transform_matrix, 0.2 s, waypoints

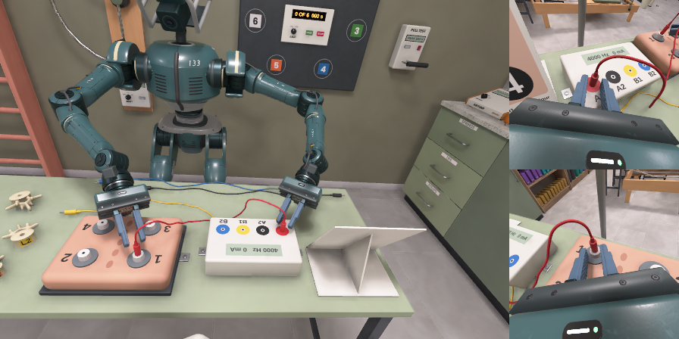R 728 4 95, 77 44 -46, 52 -85 7, 23. L 643 364 81, 74 -48 -47, -55 -83 -3, 23. Base. Camera 1154 215 564, -84 9 -53, 5 100 9
right matrix: 0.361 0.524 0.772 0.728 0.298 -0.849 0.437 0.004 0.884 0.072 -0.462 0.095; gripper: 0.023
left matrix: 0.374 -0.555 0.743 0.643 -0.281 -0.832 -0.479 0.364 0.884 -0.030 -0.467 0.081; gripper: 0.023
base: 0.000 0.000 0.000

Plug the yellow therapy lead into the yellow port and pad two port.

right matrix: 0.386 0.600 0.701 0.706 0.434 -0.789 0.435 -0.017 0.814 0.136 -0.565 0.101
left matrix: 0.437 -0.595 0.675 0.634 -0.386 -0.802 -0.457 0.369 0.812 -0.060 -0.580 0.085
